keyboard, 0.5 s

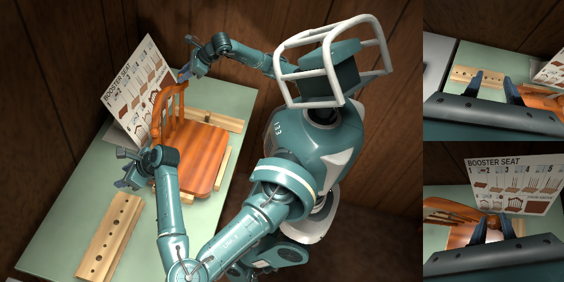R -45 975 1049, -64 77 3, 3 -1 100, 29. L -192 956 599, -61 76 20, 30 -1 95, 46. Base. Camera 1302, 5 79 61, 100 -7 0

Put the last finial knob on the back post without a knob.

R> f2 w1 x28
